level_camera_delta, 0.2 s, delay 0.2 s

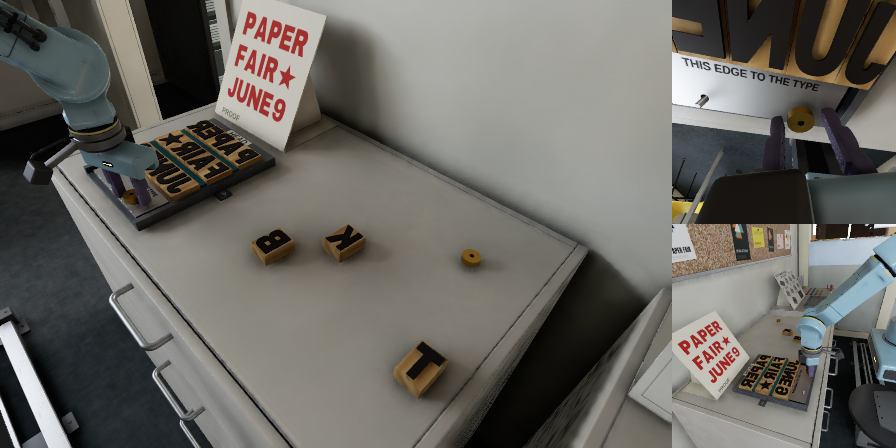R -330 400 514, 0 100 1, 93 1 -37, 38. Base. Camera 434, 2 67 74, 100 -2 0

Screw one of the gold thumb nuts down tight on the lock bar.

R500500484500394499500 B500500500
